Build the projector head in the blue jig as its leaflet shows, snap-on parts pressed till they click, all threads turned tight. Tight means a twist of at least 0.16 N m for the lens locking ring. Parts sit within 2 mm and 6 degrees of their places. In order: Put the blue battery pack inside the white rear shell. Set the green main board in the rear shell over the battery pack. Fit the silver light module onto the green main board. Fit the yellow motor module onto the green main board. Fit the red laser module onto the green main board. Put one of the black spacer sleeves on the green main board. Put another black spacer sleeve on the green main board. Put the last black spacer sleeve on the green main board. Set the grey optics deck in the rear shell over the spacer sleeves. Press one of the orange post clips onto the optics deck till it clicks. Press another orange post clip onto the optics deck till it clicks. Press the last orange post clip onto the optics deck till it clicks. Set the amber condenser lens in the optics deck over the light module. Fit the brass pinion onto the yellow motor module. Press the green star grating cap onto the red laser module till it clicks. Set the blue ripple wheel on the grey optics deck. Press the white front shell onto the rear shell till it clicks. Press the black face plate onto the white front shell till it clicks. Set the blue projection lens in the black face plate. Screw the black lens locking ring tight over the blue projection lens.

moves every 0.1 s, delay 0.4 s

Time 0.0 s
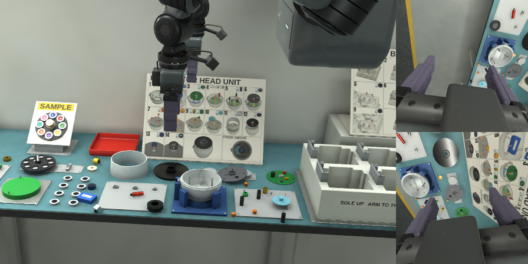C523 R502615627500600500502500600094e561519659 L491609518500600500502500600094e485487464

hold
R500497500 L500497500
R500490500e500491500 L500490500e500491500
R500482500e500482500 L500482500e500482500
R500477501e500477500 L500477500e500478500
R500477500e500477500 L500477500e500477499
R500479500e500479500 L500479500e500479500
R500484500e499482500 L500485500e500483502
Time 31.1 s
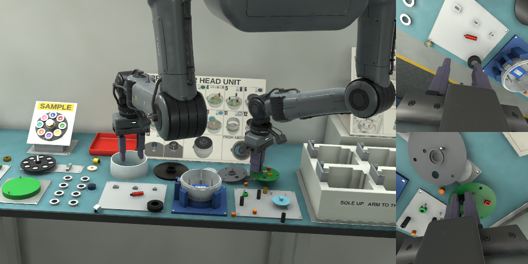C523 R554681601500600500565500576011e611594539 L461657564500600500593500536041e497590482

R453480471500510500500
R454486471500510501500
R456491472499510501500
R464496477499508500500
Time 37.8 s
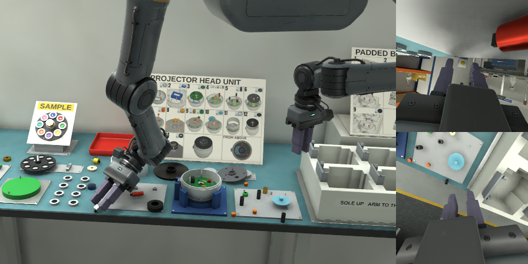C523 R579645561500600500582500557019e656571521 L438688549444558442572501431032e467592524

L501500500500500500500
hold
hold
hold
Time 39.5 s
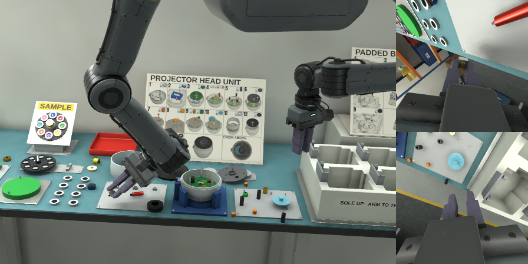C523 R579644561500600500582500557019e656571521 L449680555428568488566563458014e454589518

L530492508511479477500e525500444
L531490508508477477500e541503452
L534488507508472481500
L540485508507465486500
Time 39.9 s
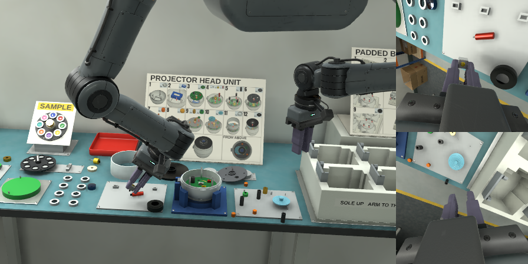C523 R579645561500600500582500557019e656571521 L463678559450587503587550501014e449587503

L544483511507462493500
L543483512506462498500
L540486511506462500500
L542490511506461500500
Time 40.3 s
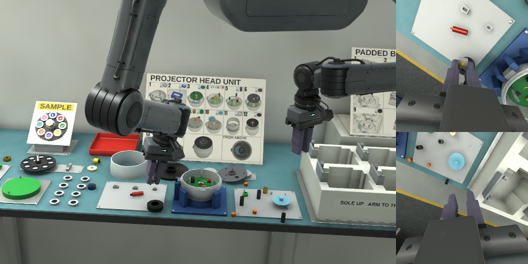C523 R579645561500600500582500557019e656571521 L481672562481598501586516549014e469589482

L543498511506462500500e509508539
L540506511506464500500e522506527
L529514508504473500500e532505508
L518519504503484500500e535503494
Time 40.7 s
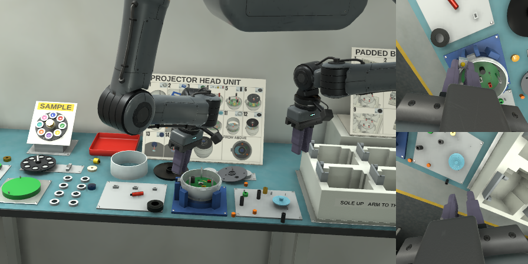C523 R579645561500600500582500557019e656571521 L500666567483599500544507590014e469593499

L508515501502493500500e524501491
L502507500
hold
hold
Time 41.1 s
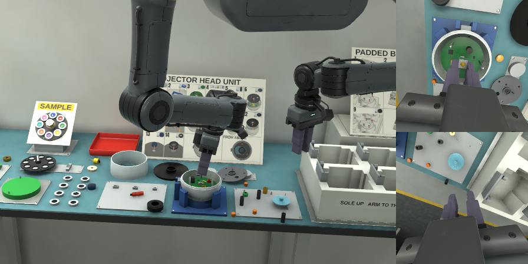C523 R579645561500600500582500558019e656571521 L513671570483598500504501600014e482595504

L500500499
hold
hold
L500503500
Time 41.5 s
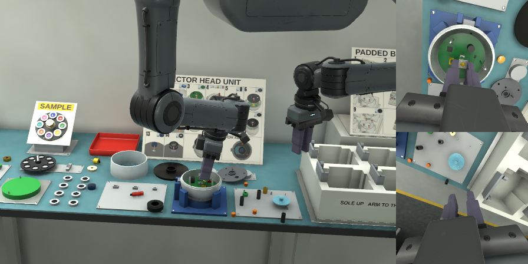C523 R579644561500600500582500557019e656571521 L514673570483599500502500600014e484595503

L501506499501499500500
L501506499
L500505500
hold
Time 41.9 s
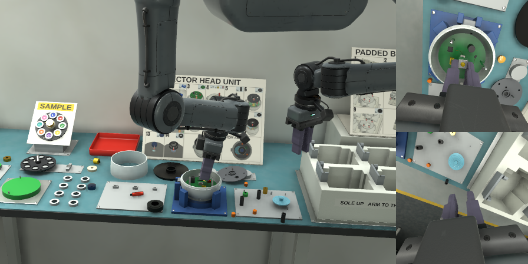C523 R579645561500600500582500557019e656571521 L514673570483599500503500600014e484595503

hold
L499507499
L499511498500501500500
L499511498500503500500
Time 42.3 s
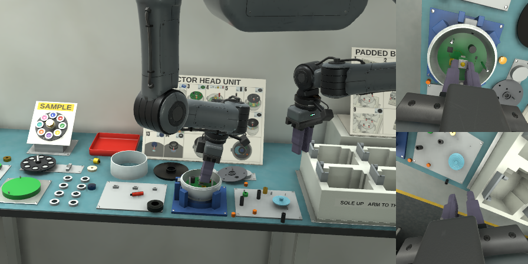C523 R579644561500600500582500557019e656571521 L514675570483598501501499600014e486595501

L499507498500503499500
L499507498500504499500
L499507498500504500500
L499507498500501500500
L499507498500497500500
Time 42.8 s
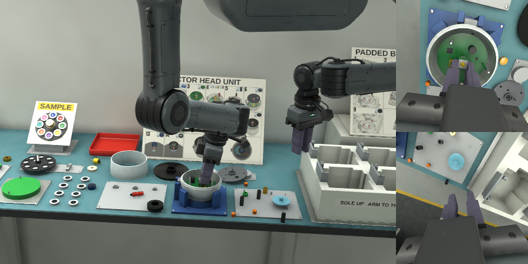C523 R579645561500600500582500557019e656571521 L514677570482598502503499600014e487594500

L499507498500495500500
L499507498499495499500
L499507498499495499500
L499507498500496500500
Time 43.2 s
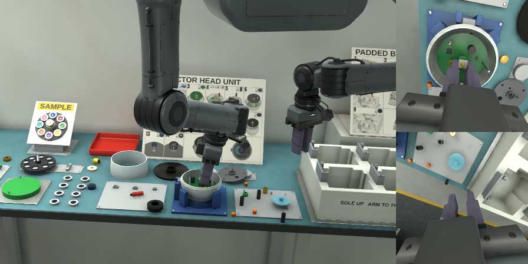C523 R579645561500600500582500557019e656571521 L514677570483598502506499600014e487594500

L500504499500500500500
L500502500500504499500
L500501500500504499500
hold
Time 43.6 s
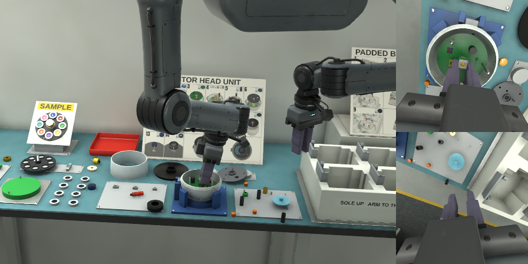C523 R579645561500600500582500557019e656571521 L514677570482598501498499600014e488595501

hold
hold
L500500500500500500510
L500500500500500500508
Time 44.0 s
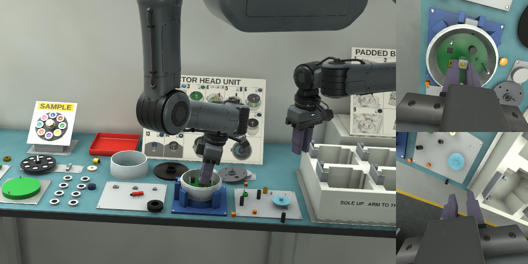C523 R579645561500600500582500557019e656571521 L514677570482598501501499600014e488595500

hold
hold
hold
hold
hold
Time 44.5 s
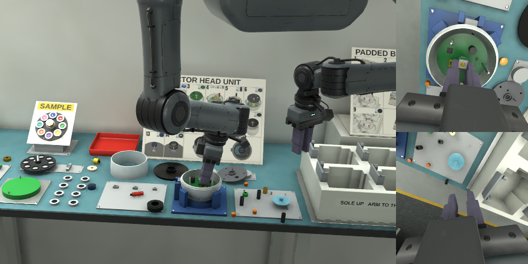C523 R579644561500600500582500557019e656571521 L514677570482598501501499600014e488595500

hold
L500488500
L499475501500500500505
L486473508501501499500
L473479515501502498500
L461491521501503497500e490498487
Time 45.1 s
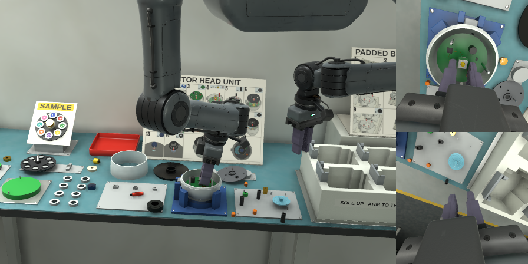C523 R579644561500600500582500557019e656571521 L514676570483598501502499600022e488595500

L453502526502505497500
L449507526502505497500
L449508526503505497500
L448508526503505497500
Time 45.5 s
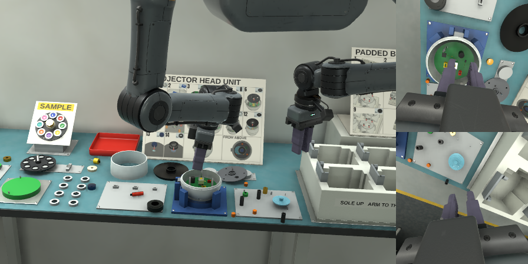C523 R579644561500600500582500557019e656571521 L506666575485599503504497600027e477595505

L449508525503504497500
L449508526503504497500
L450508527503505497500
L450508527503505497500
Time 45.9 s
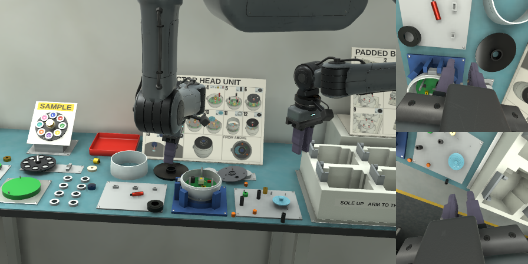C523 R579644561500600500582500557019e656571521 L484668587490599507511494599027e486594498

L450507527503505497500
L450507526503505497500
L449508526504504498500
L451511525503504498500
